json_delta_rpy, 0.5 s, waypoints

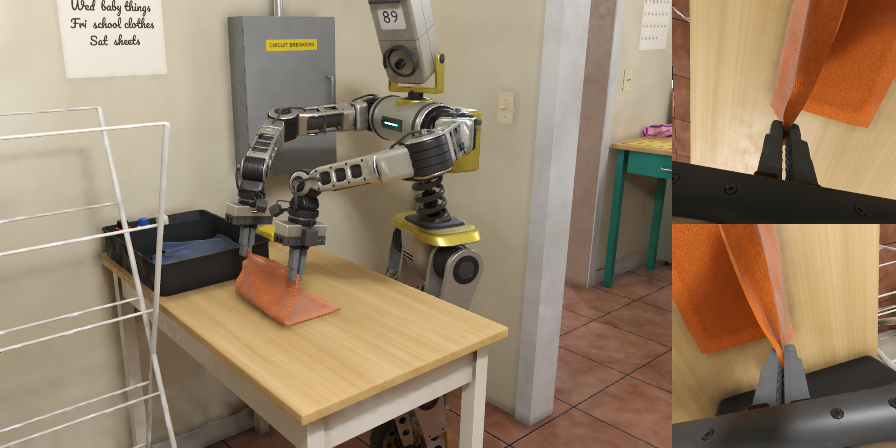R 535 27 117, 17 4 -98, 95 26 18, 4. L 476 242 119, 18 5 -98, -95 -25 -18, 5. Base. Camera 901 1529 631, -36 -89 -28, -92 38 -1

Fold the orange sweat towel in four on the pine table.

{"right": {"position": {"x": -39.1, "y": -10.1, "z": -38.0}, "rotation": {"roll": 0.5, "pitch": -2.3, "yaw": 0.0}}, "left": {"position": {"x": -37.6, "y": -9.9, "z": -38.1}, "rotation": {"roll": 0.5, "pitch": -2.4, "yaw": 0.0}, "grip": 0.04}, "base": {"forward": 0.1, "left": 0.0, "turn_left": 0.0}}
